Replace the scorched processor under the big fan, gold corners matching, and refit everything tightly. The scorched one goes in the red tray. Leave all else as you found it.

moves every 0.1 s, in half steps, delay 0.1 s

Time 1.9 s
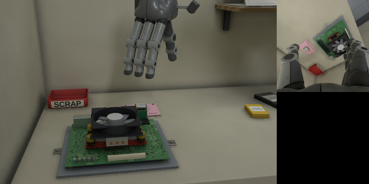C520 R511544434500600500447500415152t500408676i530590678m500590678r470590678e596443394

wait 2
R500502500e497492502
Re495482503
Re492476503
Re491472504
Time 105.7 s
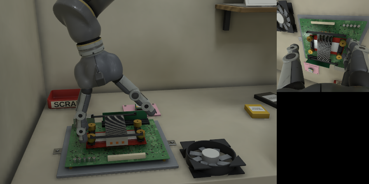C520 R483577415525597504404526487152t500407676i530584681m500591678r470584680e545459385

R530500518i500504498r500506498
R536500485r500503499
R529498472i500501500m500497501
R522500465i500496502m500493503r500496502
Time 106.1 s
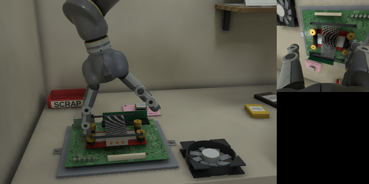C520 R487577421525597504404525488152t500407676i530595676m500596676r470595677e547456387

R514498458i500491504m500490504r500491504
R508498455i500487506m500491504r500486506
R495502455i500483507m500497501r500481508
R480504472i500483507m500501500r500481508
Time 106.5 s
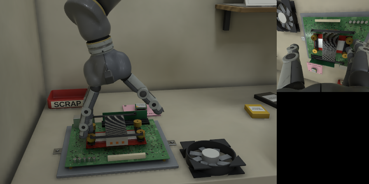C520 R488576415524597504403524490152t500407676i530600674m500589679r470601673e549454384

R470506502i500488504m500502499r500486505
R472504532i500499501r500497501
R493500552i500505498r500505498
R516500550i500506498r500507498
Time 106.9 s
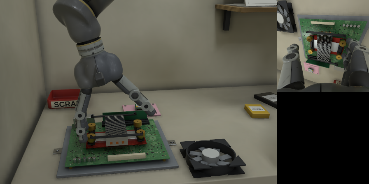C520 R483577415525597504404526487152t500407676i530584680m500590678r470583681e545459386

R531500520i500504498r500506498
R534498486r500503499
R529498472m500496502
R522500465m500493503
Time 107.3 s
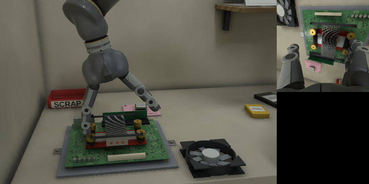C520 R487577421525597504404525488152t500407676i530595676m500596676r470594677e547456388

R514498458i500492504m500490505r500492504
R508498453i500488506m500489505r500487506
R495500452i500484508m500496502r500482508e495506479
R479504471i500483508m500500499r500481508
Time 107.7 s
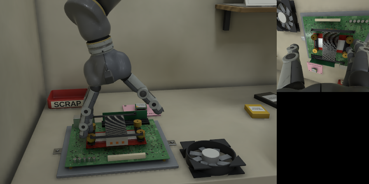C520 R488576415524597504403524491152t500407676i530600674m500589679r470602673e549454385

R470506502i500487505m500502499r500485505
R472504532i500498500r500496501
R491500550i500504498r500504499
R516500550i500507497r500507498
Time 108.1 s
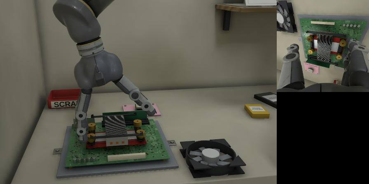C520 R483577415525597504404526487152t500407676i530584681m500590678r470583681e545459385

R531498520r500506498
R535498487
R529500472m500496501r500501499
R522500465m500493503
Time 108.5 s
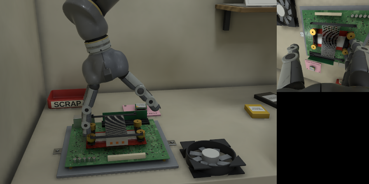C520 R487577421525597504404525488152t500407676i530595676m500597676r470594677e547456387

R514498458i500491503m500490504r500491503
R508498453i500487506m500491504r500486506
R495502455i500483507m500497501r500482508
R479506473i500483507m500501500r500482508
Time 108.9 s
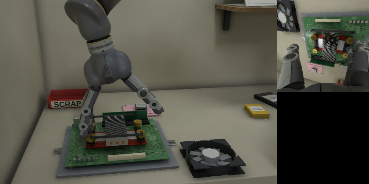C520 R488576415524597504403524490152t500407676i530600674m500589679r470600673e549454384

R470506502i500488505r500487506
R472504532i500498501r500497501
R491500553i500505499r500505499
R514500551i500507497r500507497
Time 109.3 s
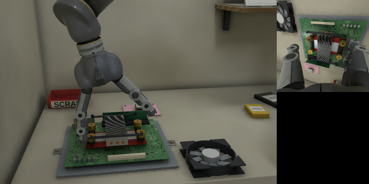C520 R483577415525597504404526487152t500407676i530584681m500590678r470584681e545459386

R533500519
R536498485
R529498472
R522498465m500493503r500496502
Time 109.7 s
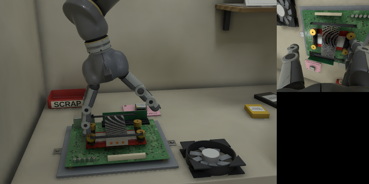C520 R487577421525597504404525488152t500407676i530595676m500596676r470594676e548456388

R514498458i500492504m500490504r500491504
R508498453i500487506m500490504r500486506
R495502455i500484508m500497501r500482508
R479506473i500483508m500501500r500481508e482520486
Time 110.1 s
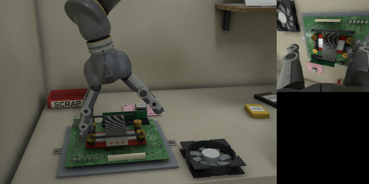C520 R488576415524597504403524490152t500407676i530600674m500589679r470601673e549454385

R470508502i500488505m500502499r500487505
R470504531i500498501r500496502
R493500552i500504498r500505499
R515498553i500507497r500507498
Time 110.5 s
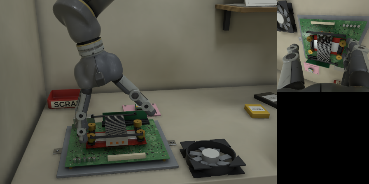C520 R484577414525597504404525488152t500407676i530584681m500590678r470583681e545459385

R532498517r500506497
R536500485r500503498
R529500472m500496502r500501499
R522500465m500492503
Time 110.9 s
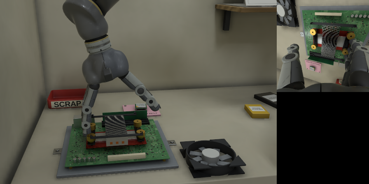C520 R487577421525597504404525488152t500407676i530595677m500597675r470594677e547456387

R514498458i500492503m500489505r500492504
R508498453i500488505m500489505r500487506
R495502455i500484507m500496502r500482508
R479506473i500483507m500501500r500482508
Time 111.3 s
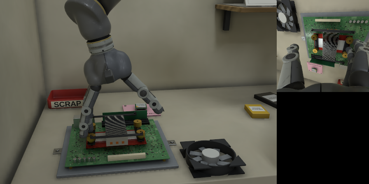C520 R488576415524597504403524490152t500407676i530600674m500589679r470601673e549454384

R470508502i500488504m500502499r500486505
R470506526i500497501m500502499r500495502
R481500528i500505498r500504498
Ri500507498r500507498
